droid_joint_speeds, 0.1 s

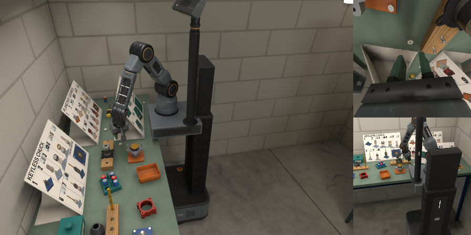R joints -38 28 125 -31 35 131, 369 169 92, 12 -29 -95, 92 40 0, 32. Torso joints 583. Base. Camera 253 1312 915, -16 -83 -54, -98 19 1

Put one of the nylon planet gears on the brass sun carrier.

[0.07, 0.32, -0.16, -0.13, 0.19, 0.72, 0.66, 0.000, 0.000, 0.000, 0.00]
